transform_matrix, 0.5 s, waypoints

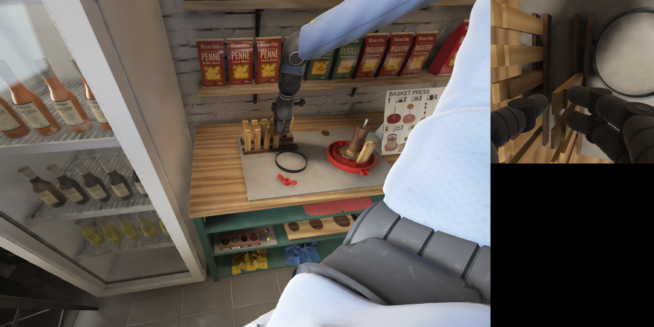R 658 -605 144, 22 -12 -97, -87 43 -25, 20, tips 0 -38 177, 15 4 174, -15 4 174. Base. Camera 122 -55 639, 60 -41 -68, -57 -82 0
matrix: -0.448 -0.867 0.219 0.658 -0.894 0.432 -0.120 -0.605 0.009 -0.250 -0.968 0.144; gripper: 0.020; thumb: 0.000 -0.038 0.177; index: 0.015 0.004 0.174; middle: -0.015 0.004 0.174
base: 0.000 0.000 0.000

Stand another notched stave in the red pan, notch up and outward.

matrix: -0.448 -0.865 0.224 0.657 -0.894 0.431 -0.122 -0.606 0.009 -0.255 -0.967 0.114; gripper: 0.019; middle: -0.015 0.003 0.174
